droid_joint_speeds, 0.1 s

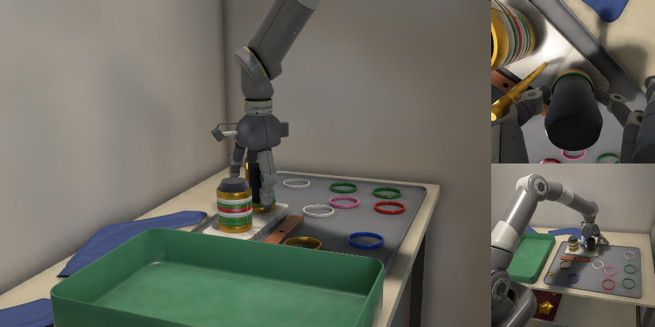R joints -8 58 -21 78 9 56 1, 715 -63 60, 1 -1 -100, 81 -58 1, 69, tips 0 -48 176, 30 111 168, 0 45 178, -30 111 168. Torso joints 774. Camera -20 888 433, 61 -75 -25, -78 -63 -2

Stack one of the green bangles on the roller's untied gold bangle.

[0.11, -0.25, 0.00, 0.34, 0.04, -0.21, -0.14, 0.53, 0.000, 0.000, 0.000, 0.000, 0.060, -0.040, 0.000, 0.000, 0.000, 0.000, 0.056, -0.038, 0.001]
